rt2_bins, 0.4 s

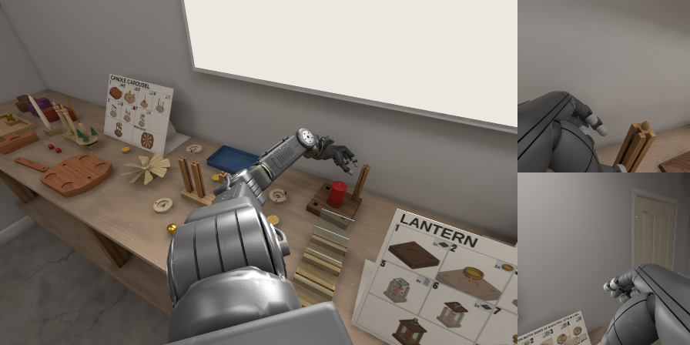R 509 -214 675, 37 69 -62, 92 -19 33, 81, tips 13 -10 103, 18 89 104, 3 89 105, -11 90 102, -24 88 86. L 514 607 157, 53 -62 -58, -76 -65 1, 23, tips 13 -15 104, 13 -64 105, 6 -36 62, -8 -34 55, -18 -33 50. Base. Head 76 40. Camera 74 84 650, 18 75 -64, 97 -23 0

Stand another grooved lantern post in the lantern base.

0 128 128 128 128 128 128 0 128 128 128 128 128 128 128 128 128 128 128 128 128 128 128 74 162 132 131 131 180 181 128 128 128 128 128 128 128 128 128 128 128 128 128 128 128 128 128 128 128 128
